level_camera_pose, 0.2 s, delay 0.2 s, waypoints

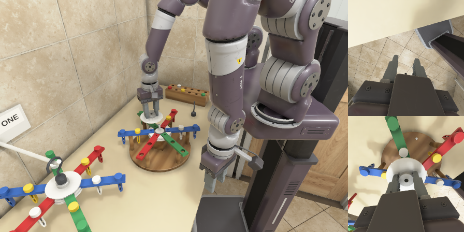R -94 489 735, 0 100 0, 88 0 47, 35. L 120 479 373, 1 100 1, 72 -1 70, 38. Base. Camera 1465, 0 56 83, 100 -1 0
R477622434500600500588500547035 L530620343501600501572499570038 B500500500

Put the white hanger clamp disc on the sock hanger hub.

R485624426500600501588499547000 L530620343501600501573499568038
